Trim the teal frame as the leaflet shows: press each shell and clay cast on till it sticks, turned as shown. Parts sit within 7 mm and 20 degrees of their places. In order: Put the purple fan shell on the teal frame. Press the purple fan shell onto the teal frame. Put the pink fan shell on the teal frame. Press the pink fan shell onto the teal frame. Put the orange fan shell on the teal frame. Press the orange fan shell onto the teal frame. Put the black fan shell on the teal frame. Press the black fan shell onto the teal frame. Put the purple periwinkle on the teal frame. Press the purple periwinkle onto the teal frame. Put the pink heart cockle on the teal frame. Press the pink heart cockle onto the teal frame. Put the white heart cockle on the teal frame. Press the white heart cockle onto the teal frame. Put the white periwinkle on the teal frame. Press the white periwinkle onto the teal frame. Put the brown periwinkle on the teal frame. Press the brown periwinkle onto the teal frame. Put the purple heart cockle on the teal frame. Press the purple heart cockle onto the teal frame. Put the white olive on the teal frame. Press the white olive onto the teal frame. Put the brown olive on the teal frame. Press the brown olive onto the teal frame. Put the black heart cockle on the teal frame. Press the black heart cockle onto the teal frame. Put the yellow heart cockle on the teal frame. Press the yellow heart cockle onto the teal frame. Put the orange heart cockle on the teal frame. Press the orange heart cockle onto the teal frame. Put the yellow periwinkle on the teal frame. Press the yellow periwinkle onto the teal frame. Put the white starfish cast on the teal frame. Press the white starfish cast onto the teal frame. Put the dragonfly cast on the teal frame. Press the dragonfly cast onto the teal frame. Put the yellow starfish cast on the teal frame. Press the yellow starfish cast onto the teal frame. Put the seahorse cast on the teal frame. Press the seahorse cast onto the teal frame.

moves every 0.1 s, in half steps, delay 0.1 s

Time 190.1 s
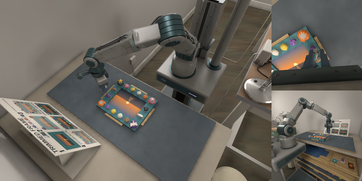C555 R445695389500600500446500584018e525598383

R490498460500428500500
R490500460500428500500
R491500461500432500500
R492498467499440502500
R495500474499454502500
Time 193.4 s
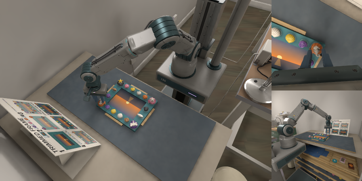C555 R442702375500600500401500512013e520601383

R501508506
R500510503
R500510500
R500510500
R500508500
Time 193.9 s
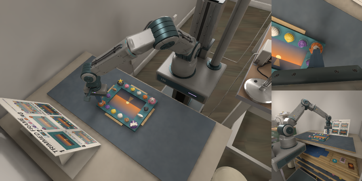C555 R442704375500600501401500512000e519602383

hold
hold
R500486500
R500464503
R502436511500502500500
R503426522500504500515
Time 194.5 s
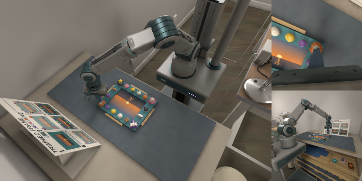C555 R442701375500600501401500512000e520601384

R504436535498508499500
R507452545500510500530
R507462550500510500500
R507464550500510500518e516480522
R507468558500514500500e513482522
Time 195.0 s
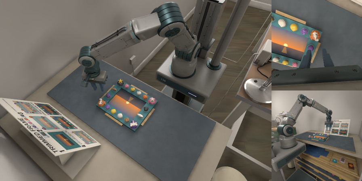C555 R443686384500600500402500519030e525593391

R508472566500516500518e513480527
R509472572500516500500e510478530
R510474574501516498507e510480530
R510478574501516498500e509484529
R510482577500516500507e507486530
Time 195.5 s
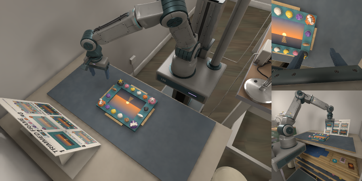C555 R445678401500600500405500531073e528588398

R510482580500516500500e506486529
R512482578500516500500e504486528
R510486577500518500500
R511490573500516500500
R509492572500516500500
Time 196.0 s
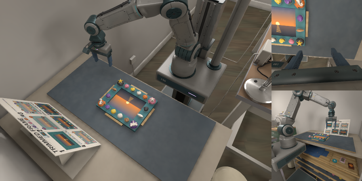C555 R448674420500600500411500545080e529584406

R509492572501516498500
R510494577501518498500
R510494577500516500500
R507496550500510500500
R503498520
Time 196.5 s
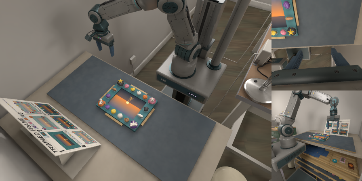C555 R450672439500600500418500557080e528583412

R500500500
hold
hold
hold
hold
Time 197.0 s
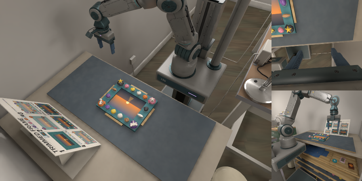C555 R450672442500600500419500559080e528583413

hold
hold
hold
hold
hold
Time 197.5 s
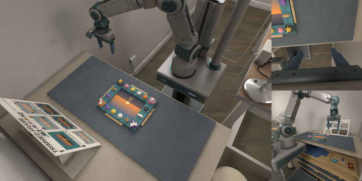C555 R450672442500600500419500559080e528583413

hold
hold
hold
hold
hold
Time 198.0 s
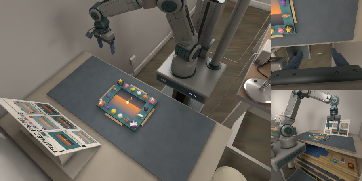C555 R450672442500600500419500559080e528583413

done
